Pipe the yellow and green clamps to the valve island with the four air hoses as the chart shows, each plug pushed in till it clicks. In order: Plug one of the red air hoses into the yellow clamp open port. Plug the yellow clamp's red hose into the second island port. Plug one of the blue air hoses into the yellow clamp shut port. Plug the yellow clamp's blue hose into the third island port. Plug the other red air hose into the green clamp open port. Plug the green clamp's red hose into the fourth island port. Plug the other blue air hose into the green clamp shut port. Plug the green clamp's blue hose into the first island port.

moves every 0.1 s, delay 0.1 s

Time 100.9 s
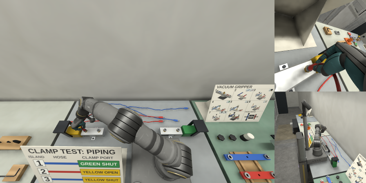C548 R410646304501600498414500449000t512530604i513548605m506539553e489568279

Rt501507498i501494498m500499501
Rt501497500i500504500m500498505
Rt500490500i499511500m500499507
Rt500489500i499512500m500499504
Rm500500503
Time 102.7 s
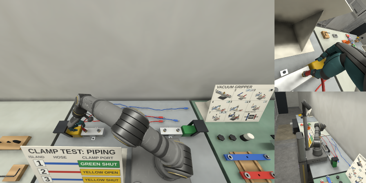C548 R412636301501600498414500449016t512519605i513559605m506536562e493563276

hold
R503490500500500501500
R505479501500500502500
R512466506501498506500
R521460514502496511500
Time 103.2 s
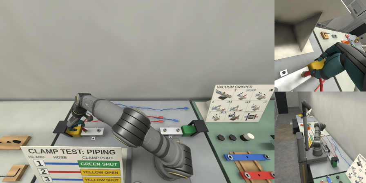C548 R412633301500600498414499449016t512519605i513559605m506536562e494561275

R533463525504496516500
R544470533506498519500
R551481539509503518500
R554490541511509516500
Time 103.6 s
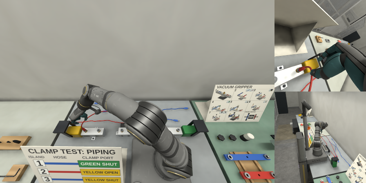C548 R421621307485599502417488446016t512519605i513559605m506536562e505554275

R552497538511515511500
R549501533511519508500
R544503528510521504500
R540503525509523502500
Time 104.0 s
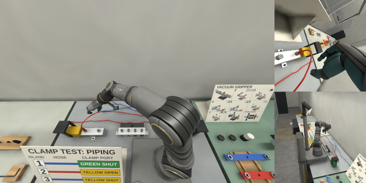C548 R437619320471594517412481456016t512519605i513559605m506536562e520547273

R536503522508523501500
R533503520507524500500
R532503518507524500500
R530503516506524499500
